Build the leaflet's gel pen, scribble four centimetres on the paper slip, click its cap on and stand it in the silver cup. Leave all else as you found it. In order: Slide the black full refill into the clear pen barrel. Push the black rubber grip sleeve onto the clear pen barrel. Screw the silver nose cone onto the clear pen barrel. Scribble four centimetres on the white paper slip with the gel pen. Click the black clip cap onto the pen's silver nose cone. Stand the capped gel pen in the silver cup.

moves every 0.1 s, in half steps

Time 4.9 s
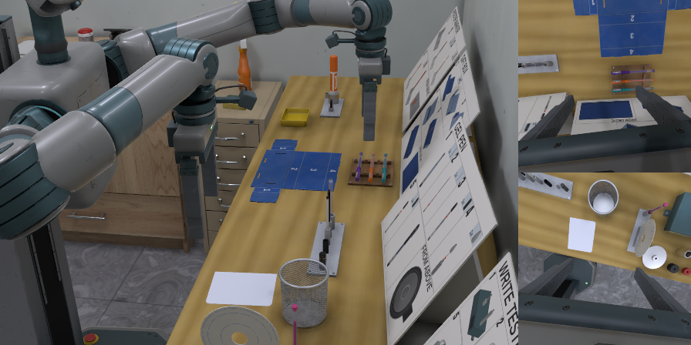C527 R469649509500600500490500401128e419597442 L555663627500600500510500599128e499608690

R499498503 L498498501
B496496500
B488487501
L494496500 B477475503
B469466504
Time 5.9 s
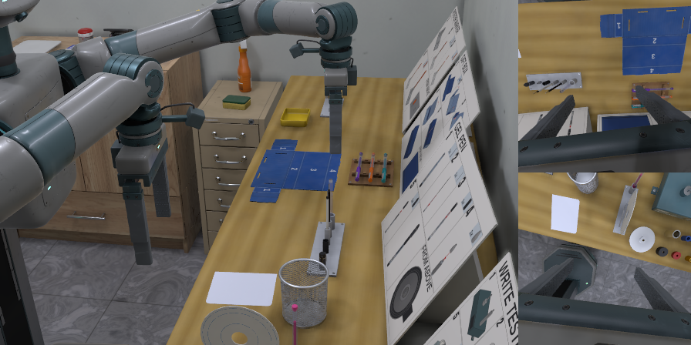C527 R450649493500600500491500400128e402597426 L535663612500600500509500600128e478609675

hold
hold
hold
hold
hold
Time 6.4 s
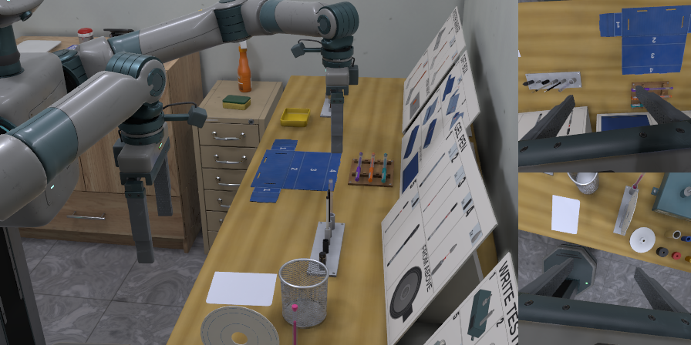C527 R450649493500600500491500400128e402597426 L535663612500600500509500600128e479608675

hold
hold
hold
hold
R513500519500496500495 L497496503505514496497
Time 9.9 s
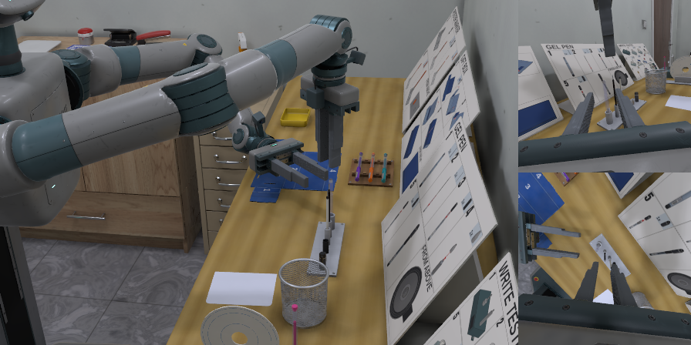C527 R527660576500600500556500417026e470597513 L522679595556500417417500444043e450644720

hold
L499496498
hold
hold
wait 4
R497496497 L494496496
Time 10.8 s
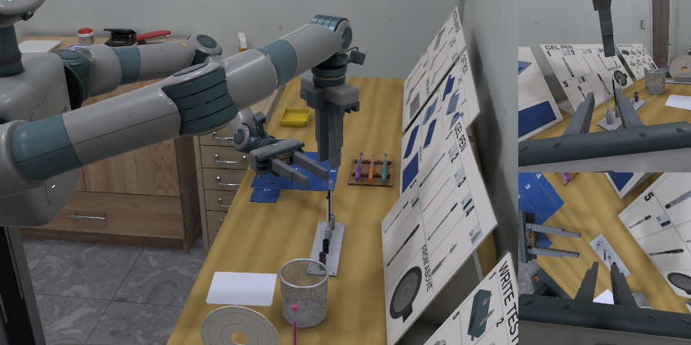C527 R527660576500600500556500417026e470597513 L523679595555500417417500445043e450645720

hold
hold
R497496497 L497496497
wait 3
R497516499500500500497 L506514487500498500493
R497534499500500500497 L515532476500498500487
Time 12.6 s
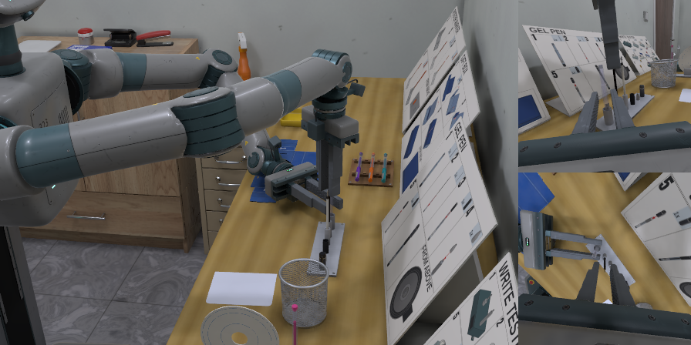C527 R527677576500600500556500417023e472606511 L531690582556501417417500444026e461652707

hold
hold
R497498499500500500477 L497498497500500500474
hold
L497498499
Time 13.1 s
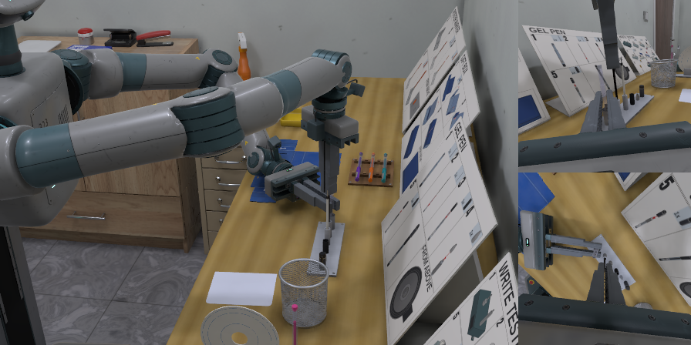C527 R527677576500600500556500417003e472606511 L531690582556501417417500444010e461652707

hold
R497486497
R497464497
R497436499
R497408499
R497390499e485446520
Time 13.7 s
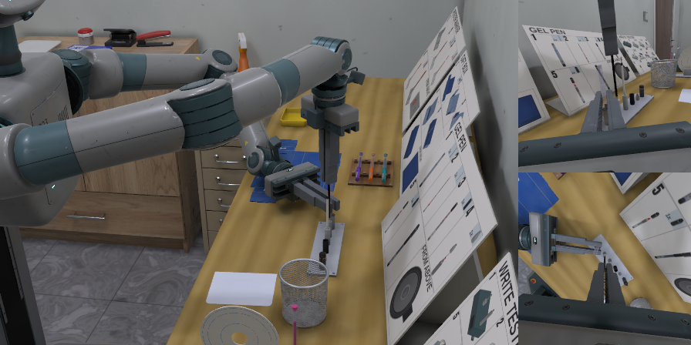C527 R527668576500600500556500417003e471602512 L531690582556501417417500444010e461652707

R497380499e483440525
R497384499
R497400499
R499426509
R502454525
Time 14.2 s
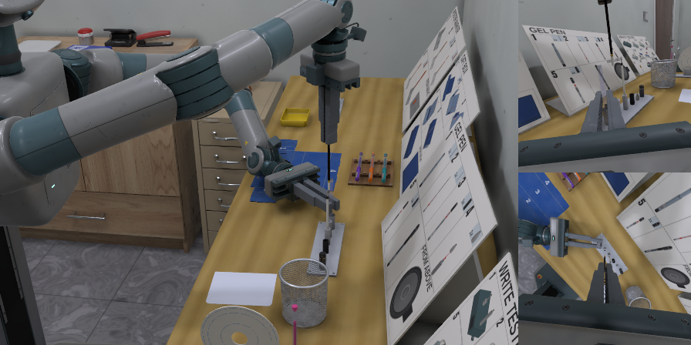C527 R527646576500600500556500417003e468591516 L531690582556501417417500444010e461652707

R505476540
R505490547
R504496539
hold
hold
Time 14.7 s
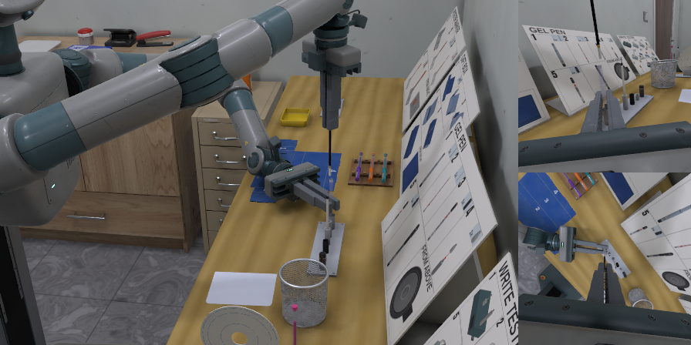C527 R529644585500600499556500417003e468590527 L531690582555500417417500445010e461652707

hold
hold
R500502500
R502508499
R502516499
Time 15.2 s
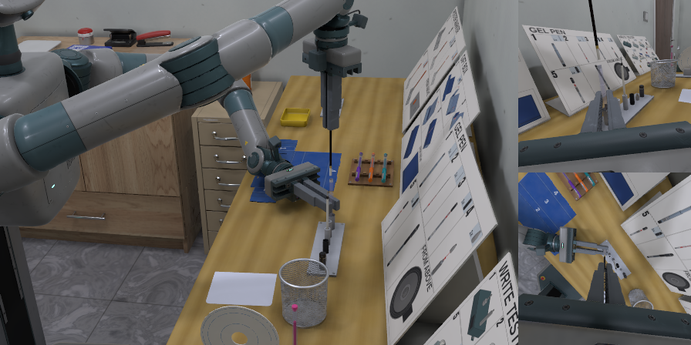C527 R529644585500600500556500417003e468591527 L531690582556501417417500444010e461652707

R502522499
R499534498
R499546498
R497564499
R497580499
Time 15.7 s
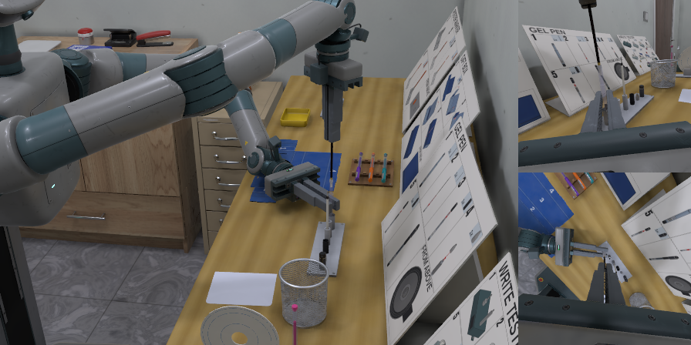C527 R530652585500600499556500417003e469595526 L531690582556501417417500444010e461652707

R497592499
R497594497
R497582497502500499500e511540488
R497566497e508530493
R497538499e503518497
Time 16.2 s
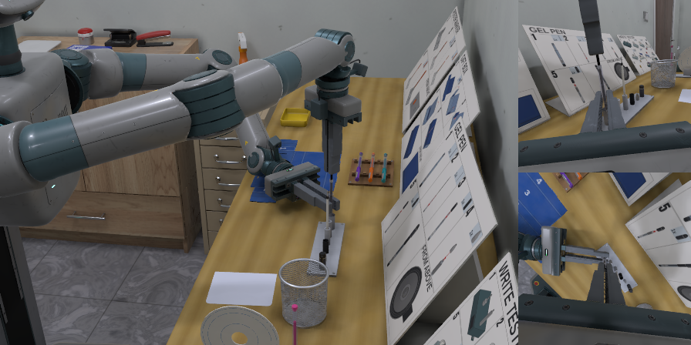C527 R530670585500600500556500417003e472603522 L531690582555501417417499445010e461652707

R497518499e503514501
Re502508506
hold
hold
R499498498500500500510
hold
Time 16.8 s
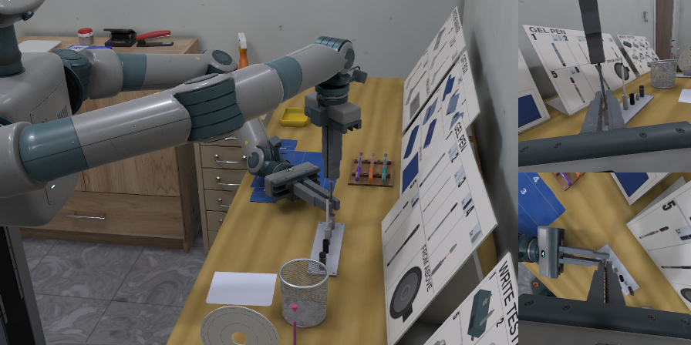C527 R530673585500600500556500417013e472604521 L531690582556501417417499444010e461652707

hold
hold
R496486499
R497464499
R495446491
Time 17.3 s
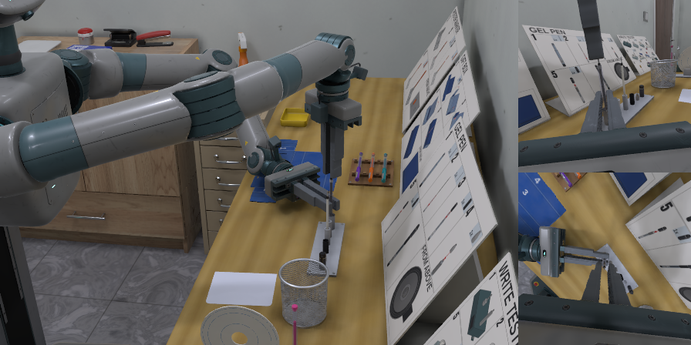C527 R530670585500600500556500417013e472604522 L531690582555501417417500445010e461652707

R492444475499498498500
R487456448500496500505
R479474418500492500500
R476490398500490500503
R473498395500488500500
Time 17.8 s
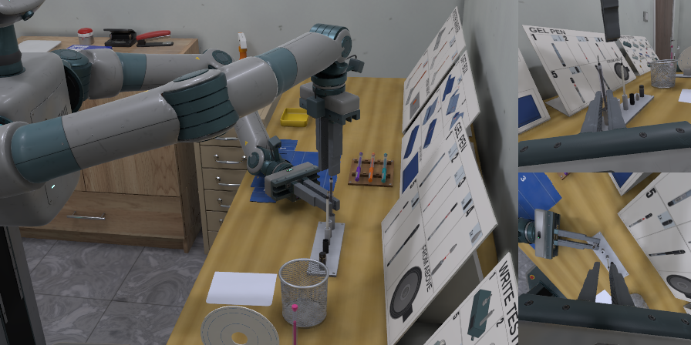C527 R527663571501600500559499419020e470599510 L531690582556501417417500444010e461652707

R476514411500490500500
R483534438
R490566463
R494596483
R496618493e515564493
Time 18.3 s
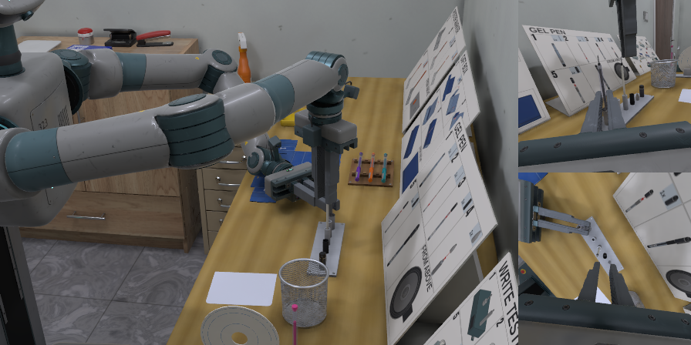C527 R524675561501600500562499422020e469604496 L531690582556501417417500444010e461652707

R499624496e515568499
R497612499e510560499
R497590499
R497566499
R497550499500498500500
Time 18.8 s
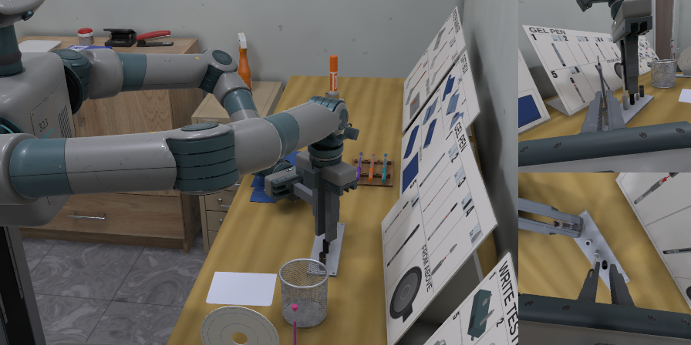C527 R524696561500600500562500422020e471615496 L531690582556501417417500444010e461652707

R497534499
R497518499
hold
hold
hold
R497498499502500499479
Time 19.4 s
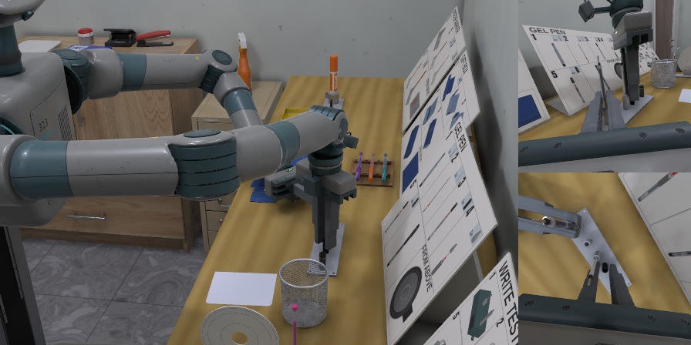C527 R524700561500600499563500422020e471618496 L531690582556501417417500444010e461652707

hold
hold
hold
R499494498
R499478498
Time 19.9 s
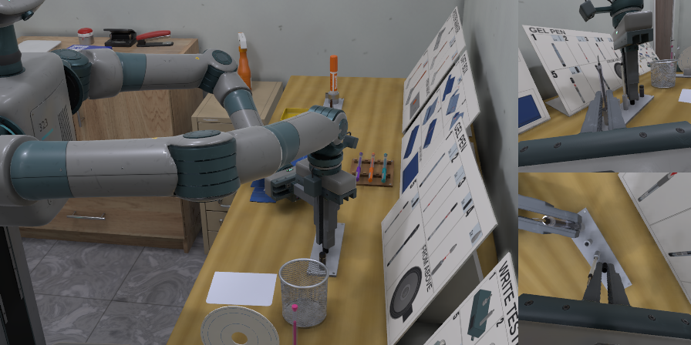C527 R524699561500600500563500422011e471618495 L531690582556501417417500444010e461652707

R499454498
R497422499
R497396499
R497378499
R497372499
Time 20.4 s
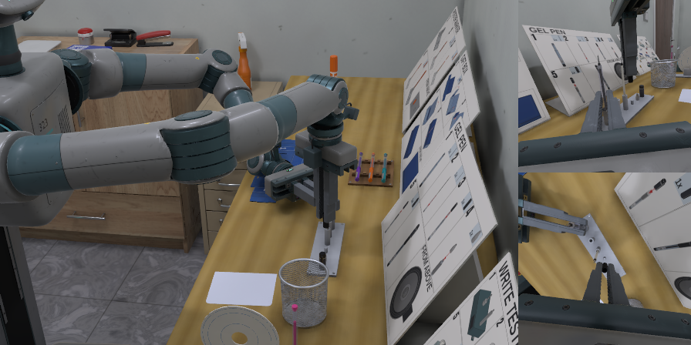C527 R524681561501600500563500422011e470609495 L531690582556501417417500444010e461652707

R496378501e489434518
R497390503
R500416513
R503442528
R510470556
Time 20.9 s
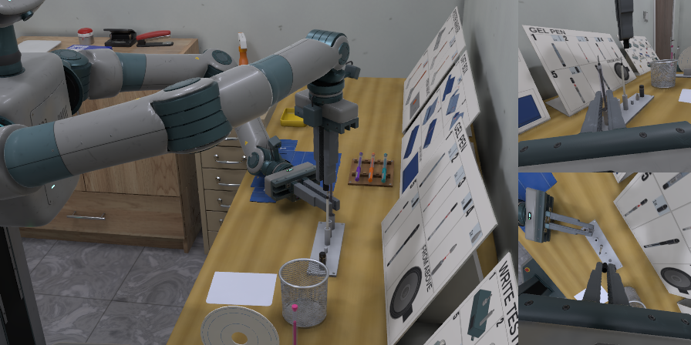C527 R525662564500600500563500422011e468598499 L531690582556501417417500444010e461652707

R515488582
R518498597
R516502598
R511504578499500498500
R508506554
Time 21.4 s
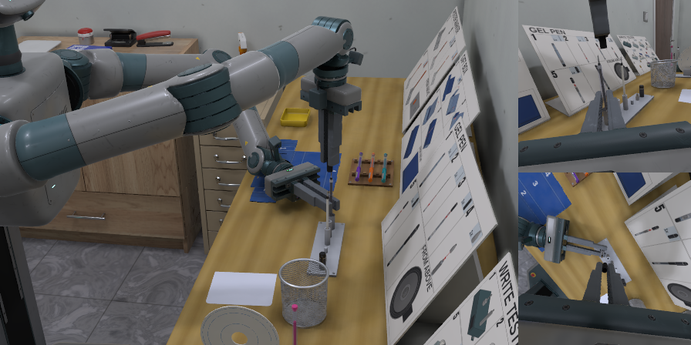C527 R528662582500600500563500422011e471599518 L531690582555500417417499445010e461652707

hold
R501502510
hold
hold
hold
R497504499
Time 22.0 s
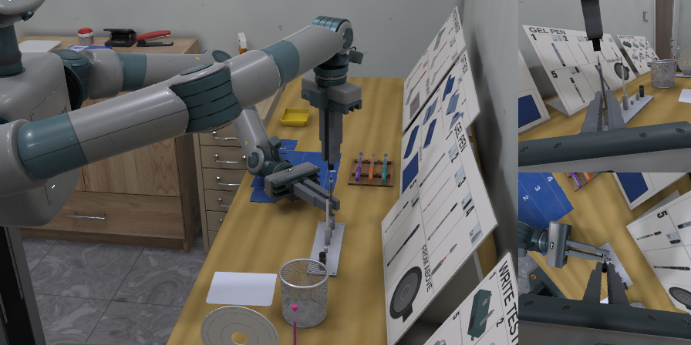C527 R529663585500600500563500422011e471600522 L531690582555501417417500445010e461652707

R499510498
R499518498
R499524498
R497526499
R497524499499500498500
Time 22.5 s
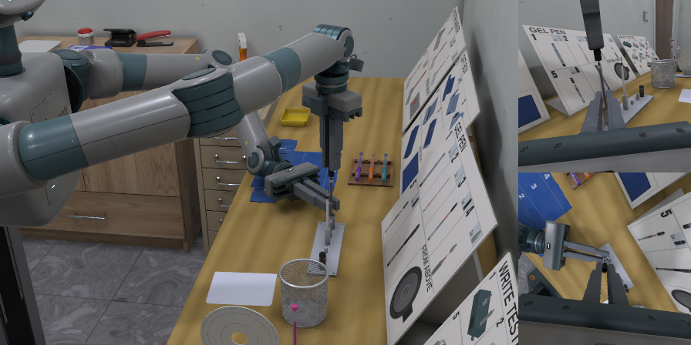C527 R529668585500600500563500422011e472602522 L531690582555501417417500445010e461652707

R496518501491500492500
R494512502485500486500
R493508504485500488500
R496508501
R497508499
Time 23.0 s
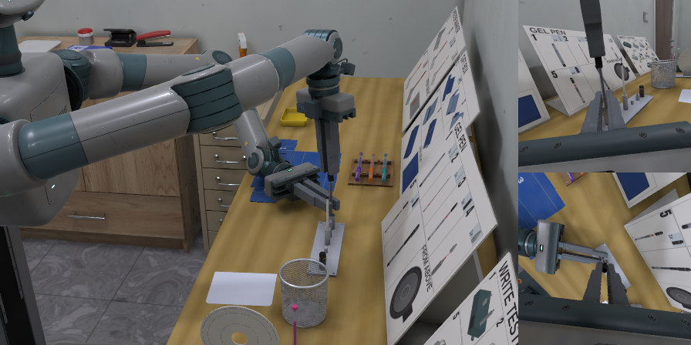C527 R529670585507599492562489422011e471601524 L531690582556500417417499444010e461652707

R499508496
R501504496503500501500
R501502496505500503500
R501502496508500506500
R501504496511500507500
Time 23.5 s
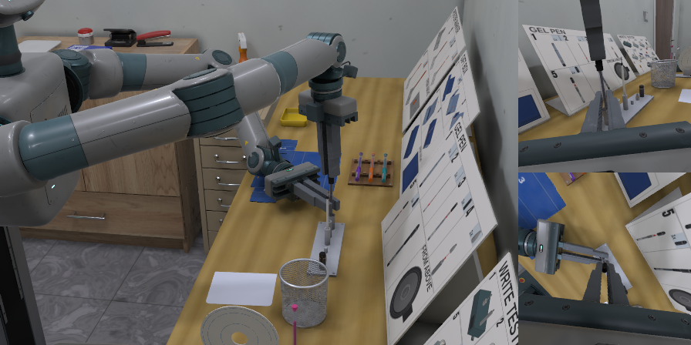C527 R529671585504600495563493422011e472603523 L531690582556501417417499444010e461652707

R499502496511500509500
R497504499509500508500
R497502499
hold
R497498499502500499500
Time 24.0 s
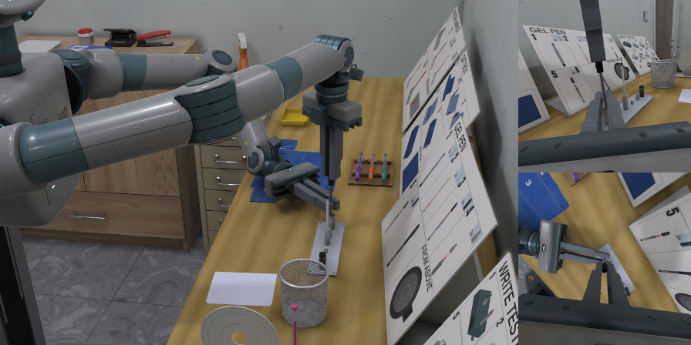C527 R529672585500600499563500422011e472605521 L531690582555500417417499445010e461652707

hold
hold
hold
R497510499
R497522499
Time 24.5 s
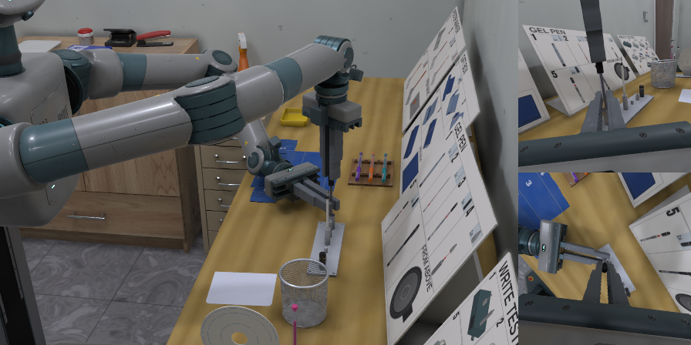C527 R529673585500600500563500422011e472605521 L531690582556500417417499444010e461652707

R497532499
R497532499
R497522499
R497512499500500500510
R497502499500500500508
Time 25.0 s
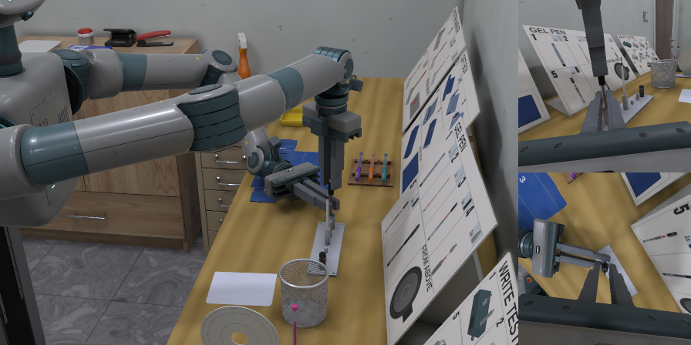C527 R529678585500600500563500422021e473608520 L531690582556501417417500444010e461652707

hold
hold
R497494499
R497476499e497484509
R497452497
R496430495
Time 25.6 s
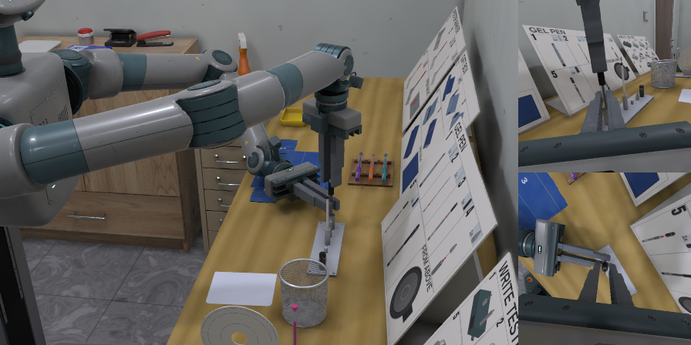C527 R529675585500600500563500422019e473606521 L531690582555501417417500445010e461652707

R495422491
R493436473
R489456449500498500500
R481478418500496500500
R477490394500494500497
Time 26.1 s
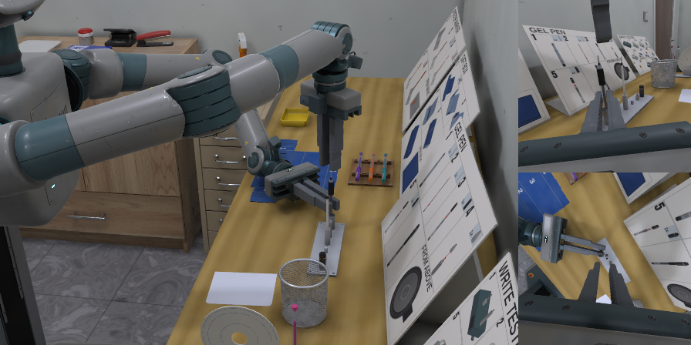C527 R528664578500600500563500423019e471599514 L531690582555501417417500445010e461652707

R473496381500494500500
R473498382501494502500
R478508402
R482524426e488512439
R489552455498498501500
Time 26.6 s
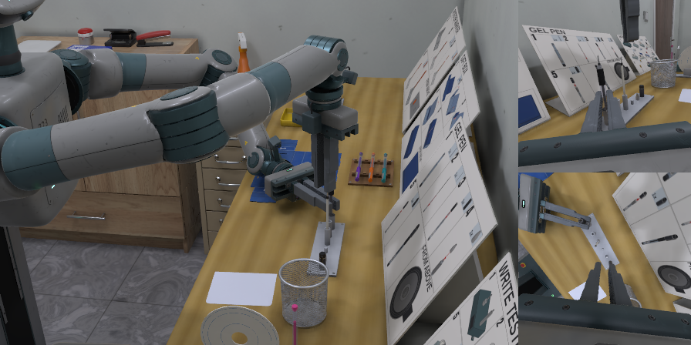C527 R523665556500600500566500425016e466600492 L531690582556501417417500444010e461652707

R492578477
R497606492
R497622497
R497624499
R497614499
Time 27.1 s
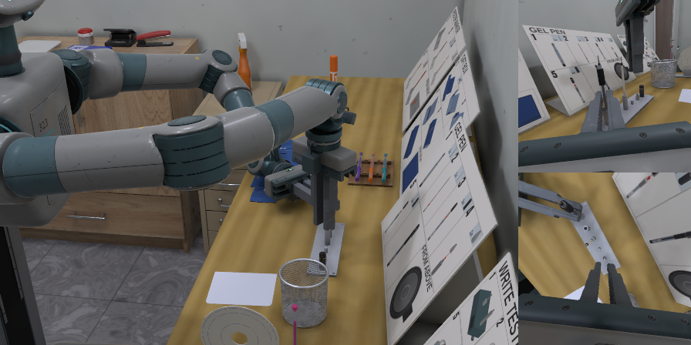C527 R523686553500600499567499425016e468611489 L531690582556501417417500444010e461652707

R497592499e510552505
R497568499502500499500e508538506
R497550499
R497538499
R497526499
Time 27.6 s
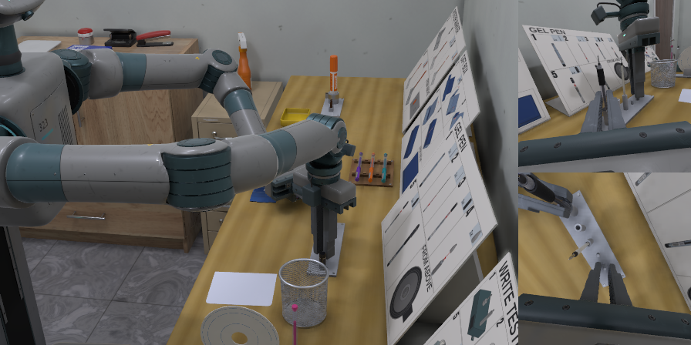C527 R523701553500600500566500425016e469619489 L531690582556501417417500444010e461652707

hold
R499502498
hold
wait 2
R497498499500500500484
hold
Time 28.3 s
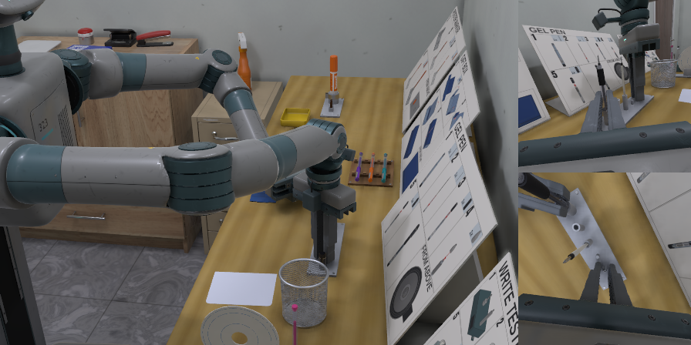C527 R523703553500600500566500425009e469620489 L531690582556501417417500444010e461652707

hold
hold
R498494501
R498474501
R499448498
R497412499500502500500
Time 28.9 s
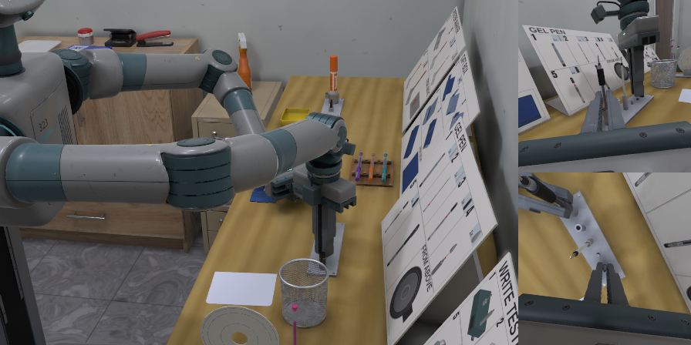C527 R523698553500600500566500425009e469618489 L531690582555501417417500445010e461652707

R497386499500504500500
R498366501500506500500
R498362501500506500500e489428512
R499374503500508500500e491436516
R498396507e492444522
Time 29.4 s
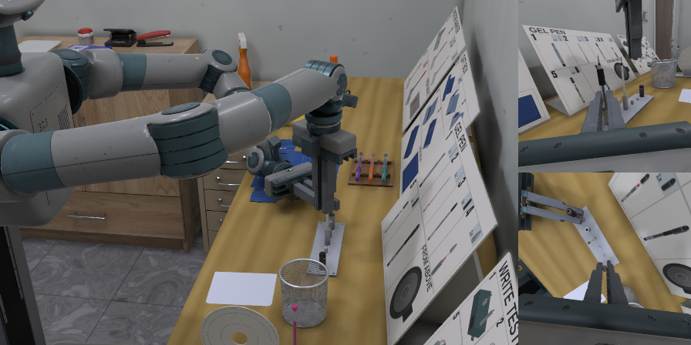C527 R523672554501600500563500422009e467604489 L531690582556501417417500444010e461652707

R501430527500508500500
R508458550500508500500
R513482584500508500500
R520494609500508500500
R522500621500510500500
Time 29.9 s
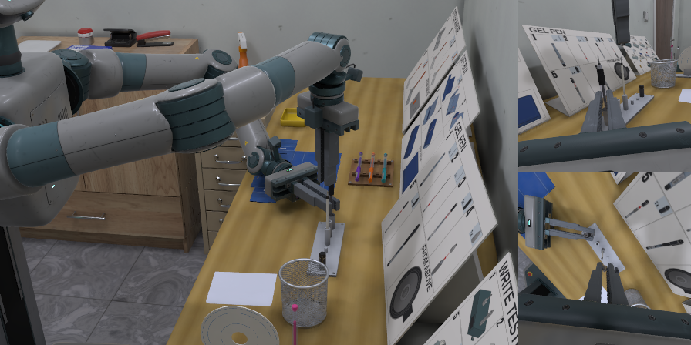C527 R526665568500600500559500419009e469599502 L531690582556501417417500444010e461652707

R520502618499510498500
R514504592499508498500
R509506564501506497500
R504504532
R502502512
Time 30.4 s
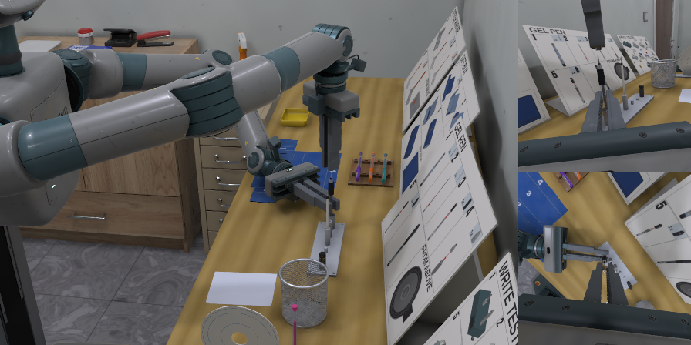C527 R529667584500600500554500416009e471602521 L531690582555501417417500445010e461652707

hold
hold
hold
R497508499
R497516499
R497528499
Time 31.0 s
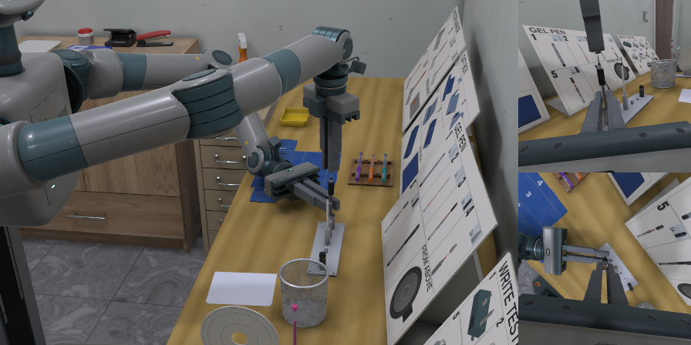C527 R529668585500600500554500416009e472602521 L531690582556501417417500444010e461652707

R499532498
R499530498
R497524499500508500500
R497512499500548500500e501502508
R497506497500594500500e499492509
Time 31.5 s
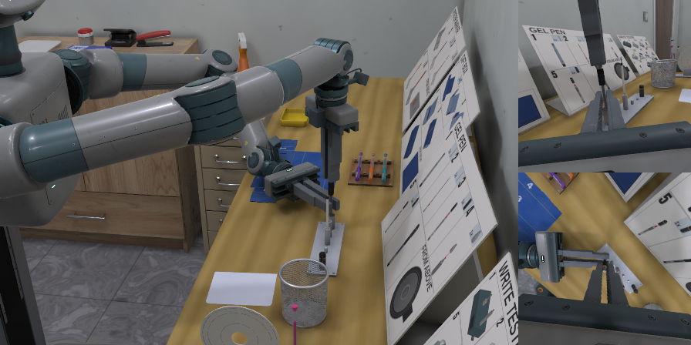C527 R529674585500600500542500409009e472605521 L531690582555500417417500445010e461652707

R497500497500628500500
R497500497500644500500
R497500497500648500500
R497500497500648500500
R497500497500648500500e493482511
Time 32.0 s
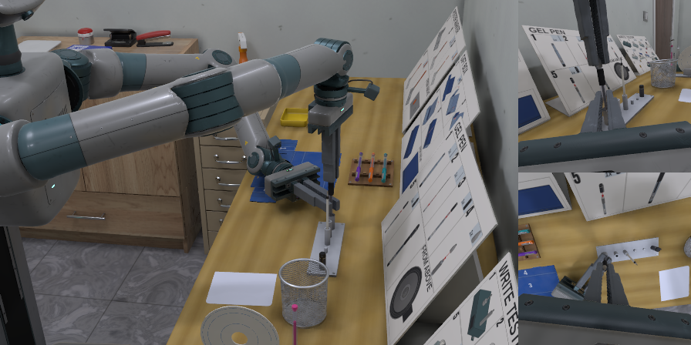C527 R529674585500600500443500418009e472602521 L531690582555501417417500445010e461652707

R495500497500650500500
R495500497500650500500
R496500499500650500500
R497500499502648499500
R497500497502648499500e497482516
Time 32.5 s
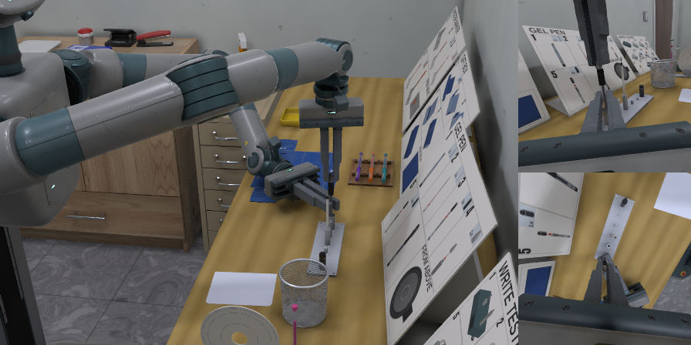C527 R529674584500600500401500512009e470597523 L531690582555501417417500445010e461652707

R495500497502648499500
R496500499500650500500
R496500499500650500500
R496500499500650500500e492478526
R496500499500648500500
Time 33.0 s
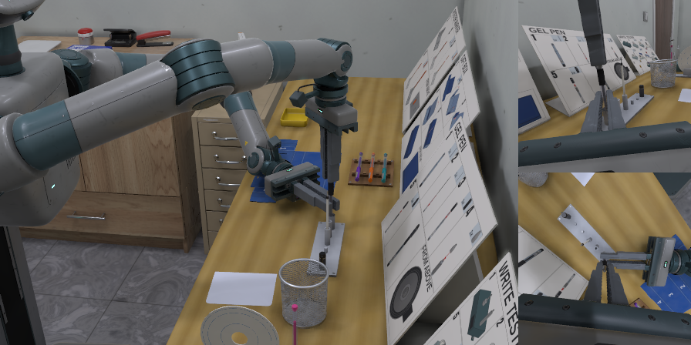C527 R529674585500600500464500593009e468591526 L531690582555500417417500445010e461652707

R496500499500648500500
R497500499500648500500
R497500499500650500500
R497500499500650500500
R497500499500650500500e488482534
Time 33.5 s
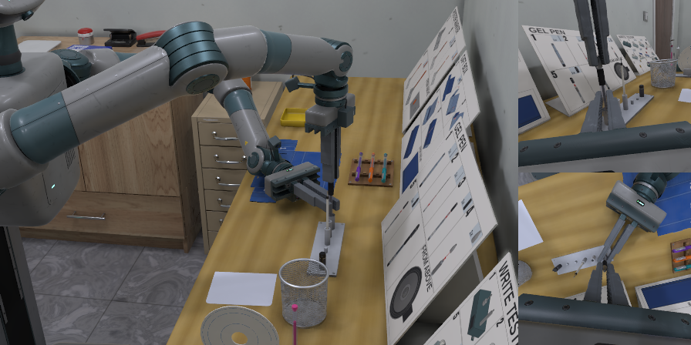C527 R529674585500600500566500575009e466586530 L531690582555501417417500445010e461652707

R497500499500648500500
R497500499500648500500
R497500499500648500500
R497500499500642500500
R497500499500602500500
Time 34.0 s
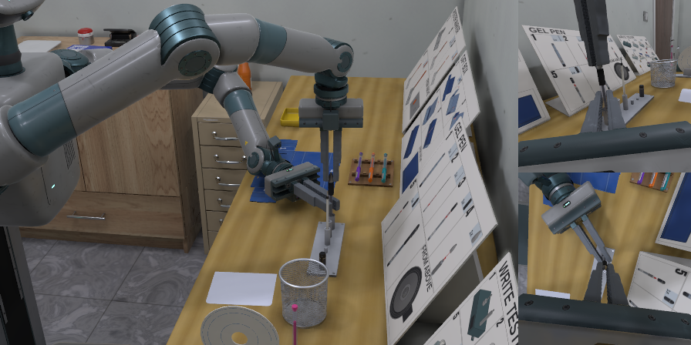C527 R529674585500600500598500480009e462581537 L531690582555501417417500445010e461652707

hold
hold
hold
hold
hold
R497500497500500500510
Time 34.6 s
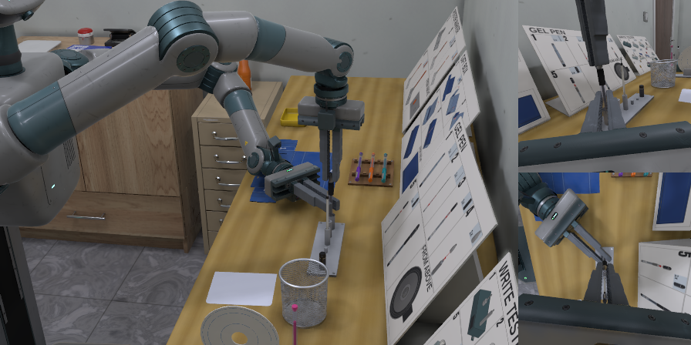C527 R529674585500600500594500465009e462580539 L531690582555500417417500445010e461652707

R497500497500500500509
hold
hold
R496496499500474500500e512518485
R496496499500428500500e528544453
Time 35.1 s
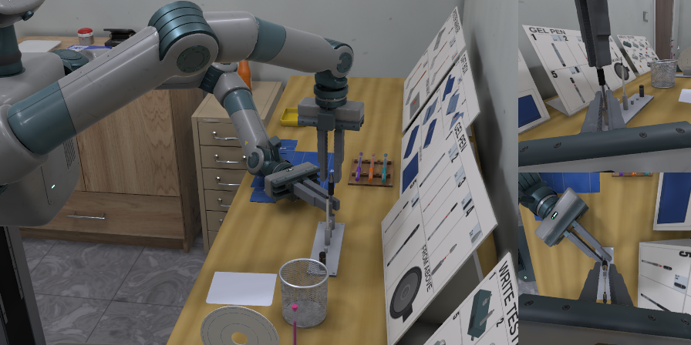C527 R529674585500600500595500468018e462580538 L531690582555501417417500445010e461652707

R497496499500388500500e540568430
R501496496500366500500
R501496496502360499500
R499496498500356500500
R497498499500356500500
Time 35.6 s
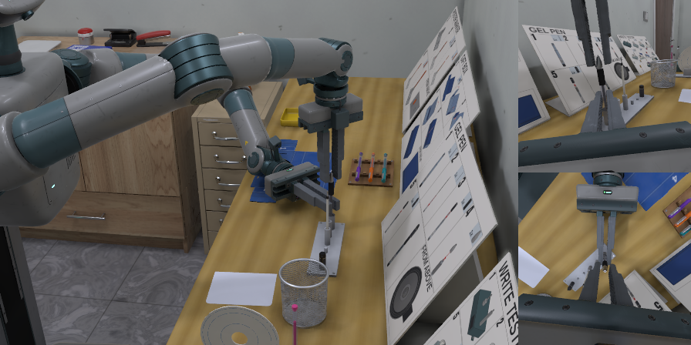C527 R529674585500600500584500555018e468590527 L531690582555501417417500445010e461652707

R497498499500356500500
R497498497500356500500
R497498497500356500500
R497498499500356500500
R497498499500356500500
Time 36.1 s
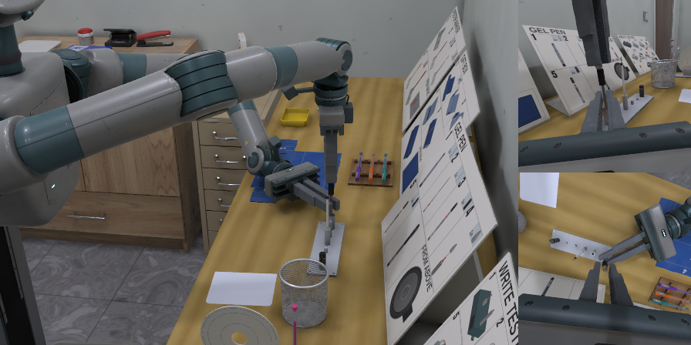C527 R529674584500600500494500600018e470596523 L531690582555501417417500445010e461652707

R497500499500356500500
R497498499500354500500
R497498499500354500500e508526499
R499498498500356500500
R499498498500356500500
